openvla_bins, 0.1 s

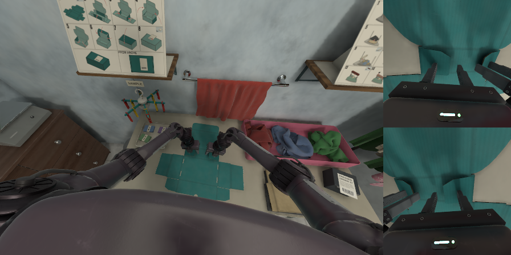R 129 181 867, -22 52 82, 96 27 9, 50. L 15 167 879, 23 60 77, 96 0 -29, 50. Base. Head 10 55. Camera 848, 0 -57 -82

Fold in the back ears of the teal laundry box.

136 123 118 126 133 125 116 120 122 120 129 122 132 115 128 128 128 128 128
